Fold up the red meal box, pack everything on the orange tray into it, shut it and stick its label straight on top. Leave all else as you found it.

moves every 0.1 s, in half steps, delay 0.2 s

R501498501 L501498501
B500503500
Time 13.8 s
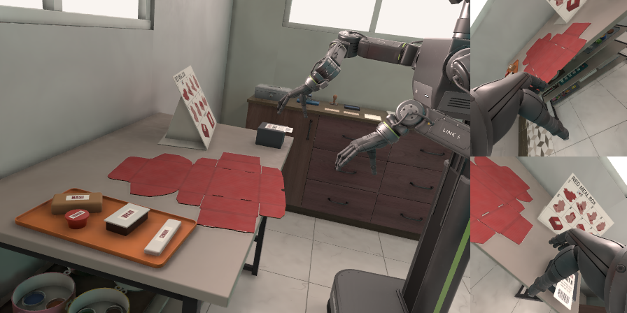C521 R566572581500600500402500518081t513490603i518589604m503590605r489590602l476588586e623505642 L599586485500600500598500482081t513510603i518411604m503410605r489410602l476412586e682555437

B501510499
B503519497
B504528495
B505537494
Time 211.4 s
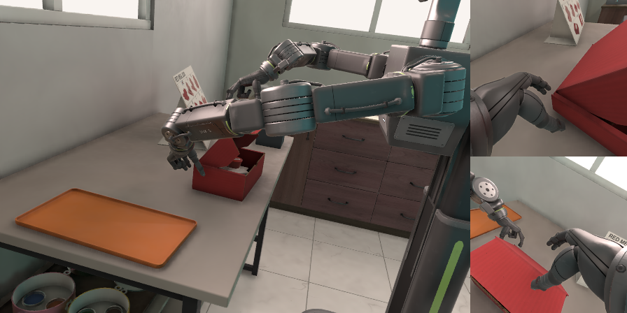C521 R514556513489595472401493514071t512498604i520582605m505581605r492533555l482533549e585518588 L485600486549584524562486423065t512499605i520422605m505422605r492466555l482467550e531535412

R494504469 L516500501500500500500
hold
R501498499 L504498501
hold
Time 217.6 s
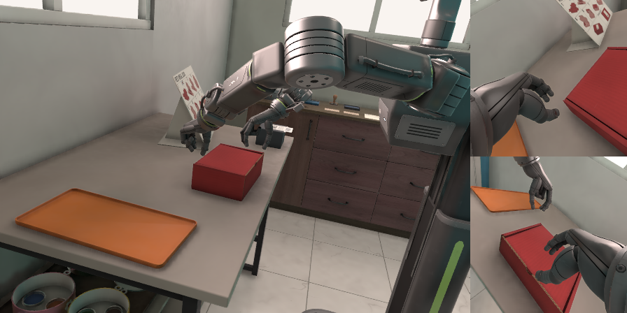C521 R528583507493597479400492495042t513512604i520566606m506567605r492534556l482533550e584530587 L487583480507597522577509437019t513474604i520440605m505445604r492466555l482467550e535508398

Lm500498501 B493495494
B484488487
B479484483
Li500500501 B483487486
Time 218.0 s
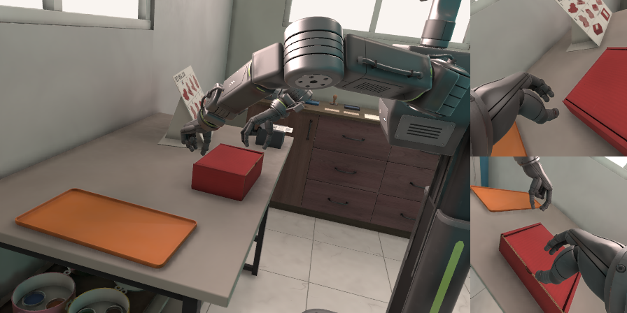C521 R529583508493598479400492496042t513512604i520566606m506567605r492534556l482533550e586530587 L487583481507597522577509436022t513477604i520442605m505443605r492466556l482467550e536508399

hold
hold
hold
hold
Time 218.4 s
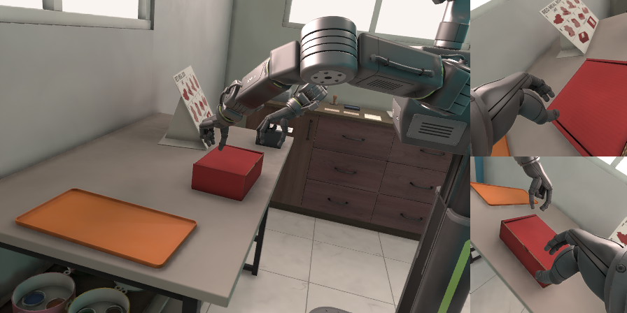C521 R541582516491597479400491499042t513512604i520566606m506567605r492534556l482533550e599530592 L498582491507598521574509434024t513478604i520442605m505442605r492466556l482467550e541508406

hold
hold
hold
hold
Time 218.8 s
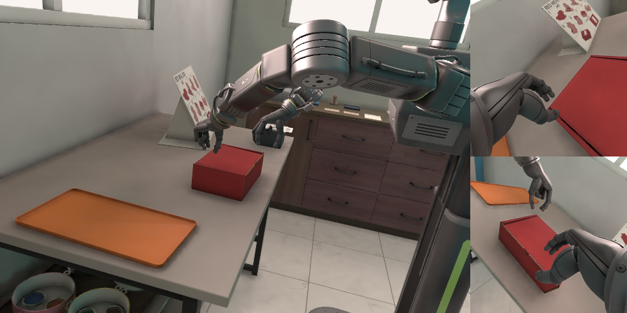C521 R537583515492598479400492499042t513512604i520566606m506567605r492534556l482533550e598530592 L495583489508597521574509434024t513478604i520442606m505442605r492466556l482467550e541508405

hold
hold
hold
hold
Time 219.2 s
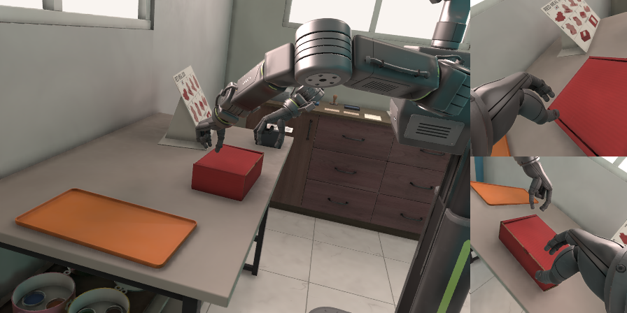C521 R538583515492597479400492499042t513512604i520566606m506567605r492534556l482533550e598530592 L496583490508597521574509434024t513478604i520442606m505442605r492466556l482467550e541508405

R516498524502502507500
R528498552503506514500
R545498581508508521500
R553498598509510525500
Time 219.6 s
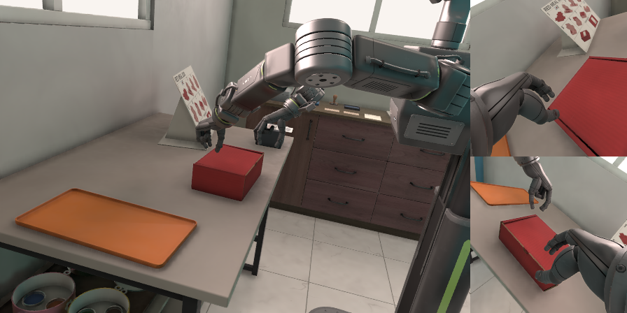C521 R539583516491597479400491499042t513512604i520566606m506567605r492534556l482533550e599530593 L496583490507597521574509434024t513478604i520442606m505442605r492466556l482467550e541508405

R561500607511512529500e625502558
R562500612509512531500
R562500612509512531500
R562502612511512529500
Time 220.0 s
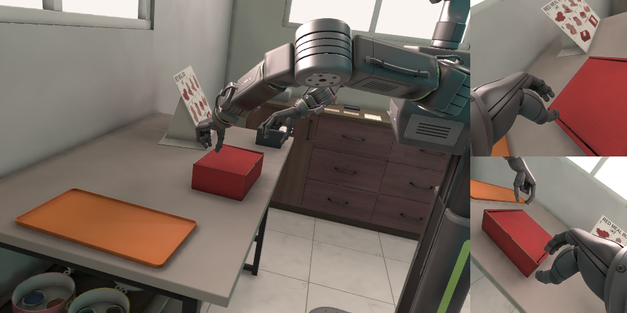C521 R546583532476596485403477504042t513512604i520566606m506567605r492534556l482533550e616531602 L496583490508597521574509434024t513478604i520442606m505442605r492466556l482467550e541508405

R562502612512512531500
R561502613511512532500
R561502613511512532500
R561502613511512529500
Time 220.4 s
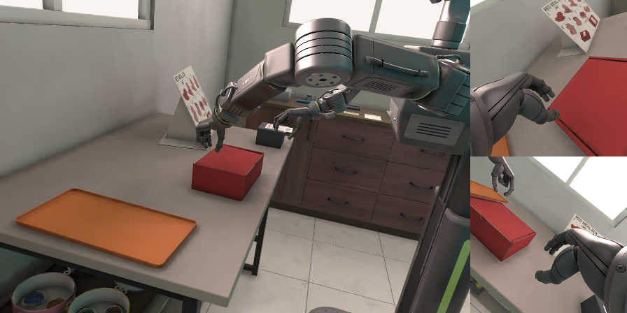C521 R556583552458590493410459509042t513512604i520566606m506567605r492534556l482533550e642530608 L496583490508597521574509434024t513478604i520442606m505442605r492466556l482467550e541508405

R561502613511512529500
R561502613512512531500
R561502610512512531500
R559502609511510532500e549478483 Le499502501
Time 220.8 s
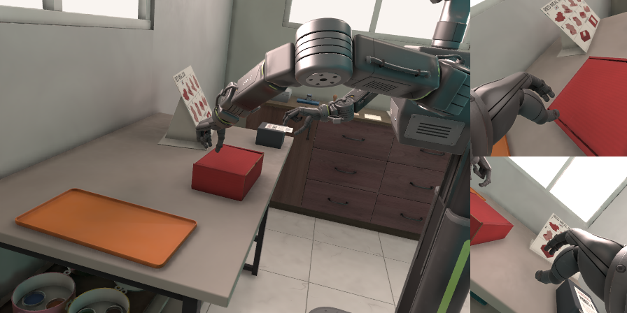C521 R566583572442581502420442513042t513512604i520566606m506567605r492534556l482533550e663524607 L496583490508597521574509434024t513478604i520442606m505442605r492466556l482467550e540508406

R559506609509510531500
R558510607509510531500
R556516603511510529500
R552522596509510528500
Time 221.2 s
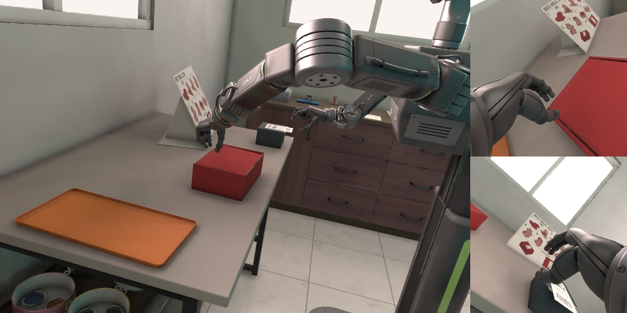C521 R576583592428568511433427514042t513512604i520566606m506567605r492534556l482533550e673519604 L496583490507597521574509434024t513478604i520442606m505442605r492466556l482467550e540508406

R546526582508510524500
R537526568506508520500
R524516542505506513500
hold
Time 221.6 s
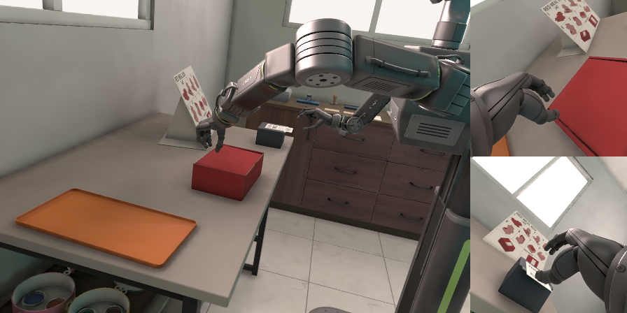C521 R585586610419555519447416513042t513512604i520566606m505567605r492534556l482533550e672520604 L496583490507597521574509434024t513478604i520442606m505442605r492466556l482467550e540508406

hold
hold
hold
hold
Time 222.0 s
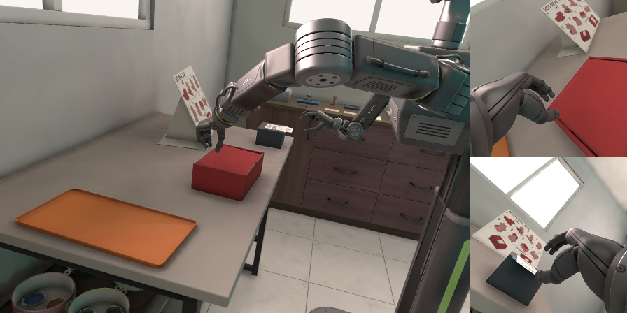C521 R588589616416550521452413513042t513512604i520566606m505567605r492534556l482533550e670522605 L496583490507597521574509434024t513478604i520442606m505442605r492466556l482467550e540508406

hold
R500498497
R498498496
hold
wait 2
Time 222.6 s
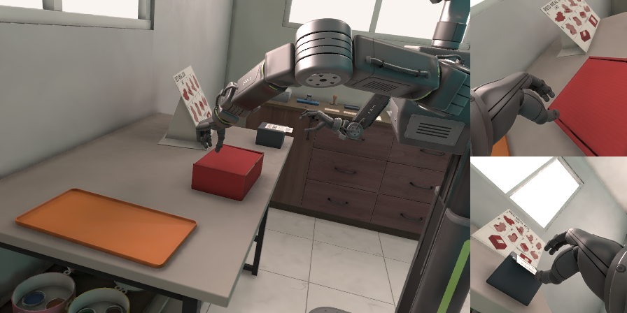C521 R587589615416550522452413513042t513512604i520566606m505567605r492534556l482533550e670522605 L496583490507597521574509434024t513478604i520442606m505442605r492466556l482467550e540508406

R494512500t500503500i500497500m500497500
R486526503t500505500i500495500m500495500
R475546506t500505500i500494500m500495500
R465554508t500504500i500494500m500495500
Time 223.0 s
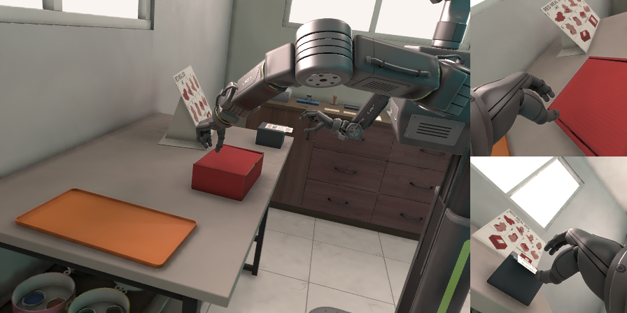C521 R586590615416550522452413513039t513514604i520565606m505565605r492534556l482533550e669522605 L496583490507597521574509434024t513478604i520442606m505442605r492466556l482467550e540508406

R458538510t500504500i500494500m500495500
R455516510i500494500m500495500
R459502508t500504500i500494500m500495500
R468500505t500504500i500494500m500495500
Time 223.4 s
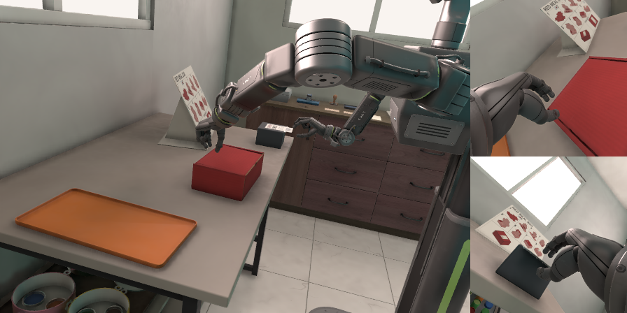C521 R580597617416550522452413513027t513519604i520557606m505558605r492534556l482533550e661529607 L496583490508597521574509434024t513478604i520442606m505442605r492466556l482467550e540508406

Rt500504500i500493500m500495500
Rt500504500i500493500m500495500
R499498499t500504500i500493499m500495500
Rt500504500i500495499m500495500
